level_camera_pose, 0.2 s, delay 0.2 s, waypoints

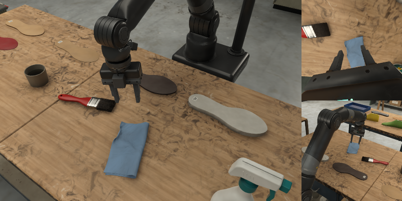R -75 532 569, 10 99 -1, 99 -10 -10, 55. Camera 653, 0 69 72, 100 0 0
R481633392510599499599490490055

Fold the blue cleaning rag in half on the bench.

done
